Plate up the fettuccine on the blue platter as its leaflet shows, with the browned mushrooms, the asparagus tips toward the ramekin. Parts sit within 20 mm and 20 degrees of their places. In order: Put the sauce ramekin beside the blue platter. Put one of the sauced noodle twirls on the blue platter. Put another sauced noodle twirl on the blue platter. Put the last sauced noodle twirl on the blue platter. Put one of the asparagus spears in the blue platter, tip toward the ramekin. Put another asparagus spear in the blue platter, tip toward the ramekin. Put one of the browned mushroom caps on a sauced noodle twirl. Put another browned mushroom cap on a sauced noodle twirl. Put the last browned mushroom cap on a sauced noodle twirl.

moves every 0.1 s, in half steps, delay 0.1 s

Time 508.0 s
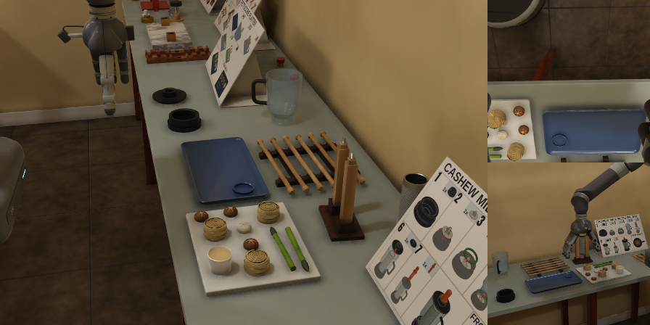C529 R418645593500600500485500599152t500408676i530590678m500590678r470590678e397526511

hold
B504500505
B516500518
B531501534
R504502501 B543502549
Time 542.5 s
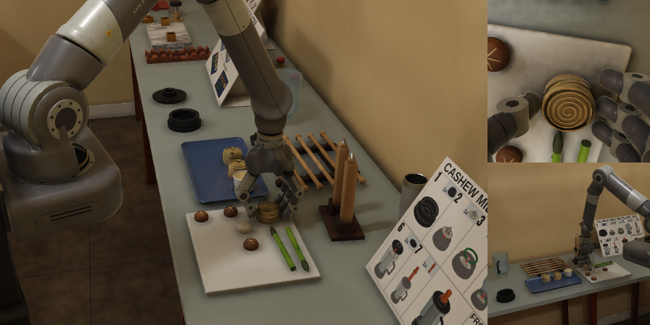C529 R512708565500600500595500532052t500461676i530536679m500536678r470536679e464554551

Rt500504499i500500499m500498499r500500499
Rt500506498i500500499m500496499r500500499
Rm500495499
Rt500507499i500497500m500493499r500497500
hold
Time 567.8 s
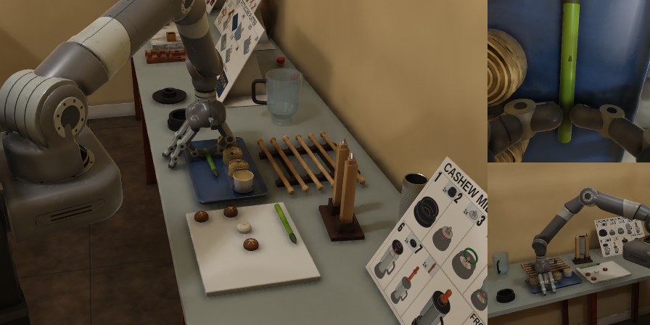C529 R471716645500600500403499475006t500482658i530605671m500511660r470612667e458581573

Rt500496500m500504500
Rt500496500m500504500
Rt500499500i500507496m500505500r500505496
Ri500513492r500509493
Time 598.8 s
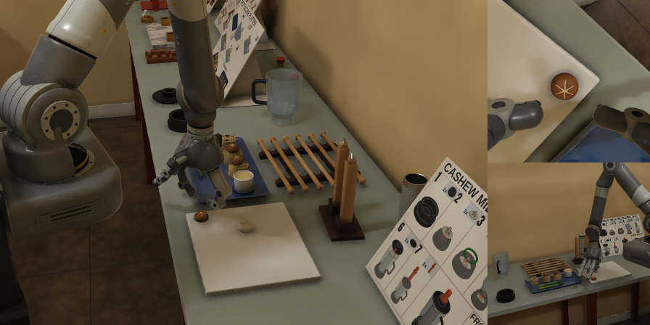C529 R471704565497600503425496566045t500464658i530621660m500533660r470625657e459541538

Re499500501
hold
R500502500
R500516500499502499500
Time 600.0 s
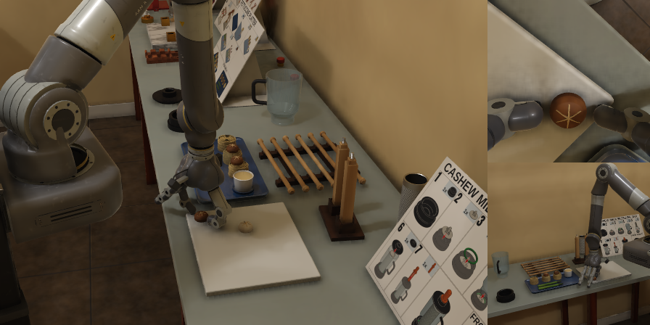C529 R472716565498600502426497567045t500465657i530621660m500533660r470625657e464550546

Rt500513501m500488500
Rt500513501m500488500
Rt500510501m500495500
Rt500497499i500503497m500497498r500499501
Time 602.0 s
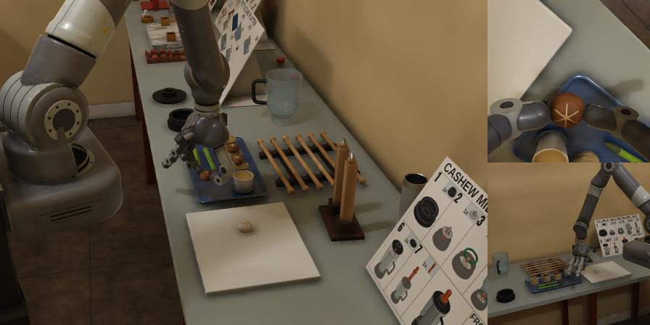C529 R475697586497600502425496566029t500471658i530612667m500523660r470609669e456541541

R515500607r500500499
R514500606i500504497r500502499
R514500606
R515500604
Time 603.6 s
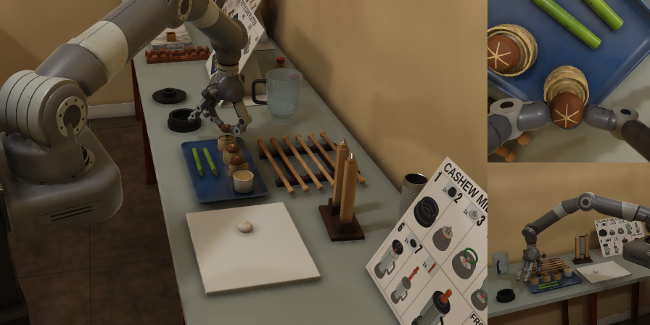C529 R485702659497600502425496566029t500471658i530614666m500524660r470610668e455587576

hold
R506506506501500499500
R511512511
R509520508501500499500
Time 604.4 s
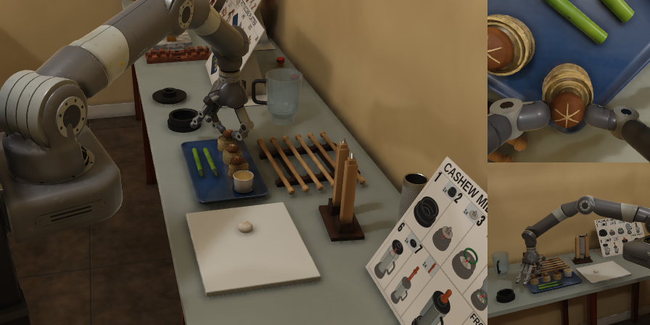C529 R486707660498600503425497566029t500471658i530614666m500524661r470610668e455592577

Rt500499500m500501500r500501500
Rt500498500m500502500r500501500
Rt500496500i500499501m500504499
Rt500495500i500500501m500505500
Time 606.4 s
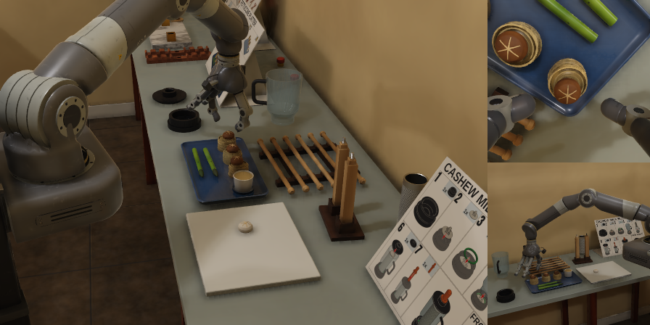C529 R485693658498600503426496567066t500453674i530623658m500543675r470623659e455582575

R474436438496500499500t500498500
R472446440496500499500t500501498
R475458445t500501499e476432468
R480470458496500499500e478452476
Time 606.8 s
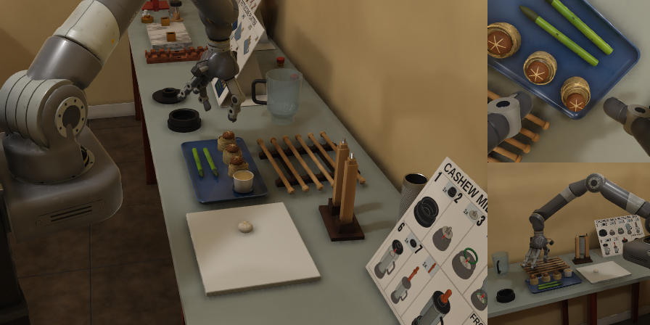C529 R479679644499600502425498567071t500452675i530623658m500546676r470623659e450558564

R484480470e486472483
R493490485e494488492
Re499498499
hold
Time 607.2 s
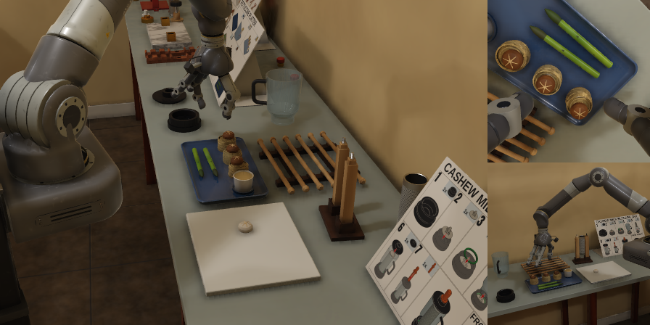C529 R477676640500600500425500567070t500452675i530623658m500546677r470623659e448554561

hold
hold
R501500499
hold
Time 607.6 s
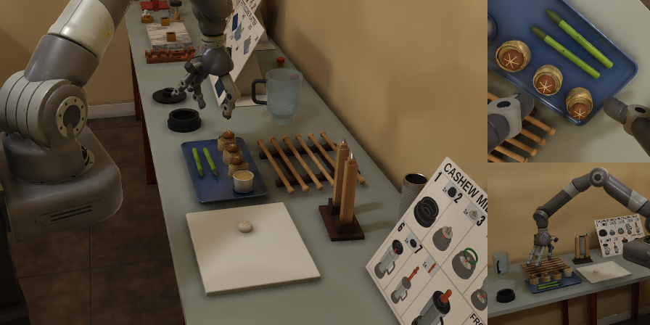C529 R477676640500600500425500567070t500452675i530623658m500546677r470623659e448554562

hold
hold
hold
hold
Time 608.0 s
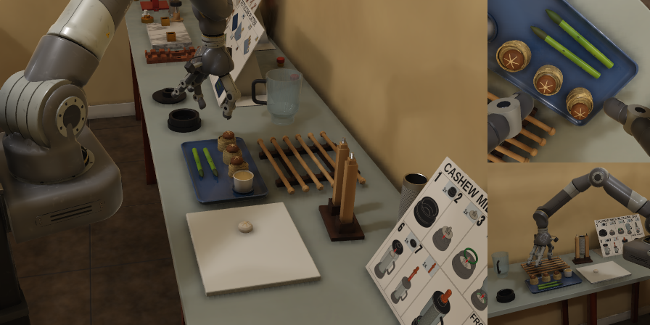C529 R477676640500600500425500567070t500452675i530623658m500546677r470623659e448554562

hold
hold
hold
hold
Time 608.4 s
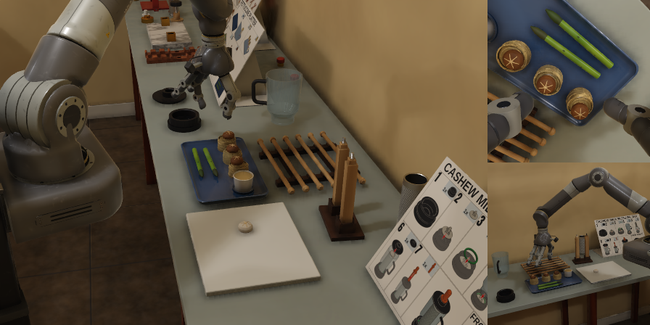C529 R477676640500600500425500567070t500452675i530623658m500546677r470623659e448554562

done
